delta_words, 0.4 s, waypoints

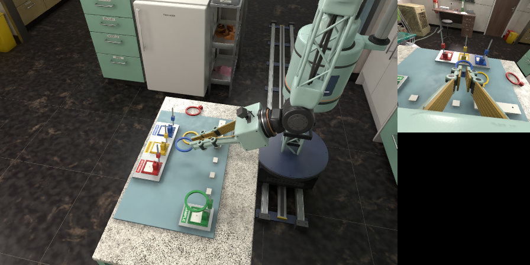R -4 702 617, -83 53 16, 19 0 98, 13. Base. Camera 788, 0 73 69, 100 0 0

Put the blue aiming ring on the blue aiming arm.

R left 31 up 113 away 79 tipaway 1 tipleft 4 close 13 B500500500
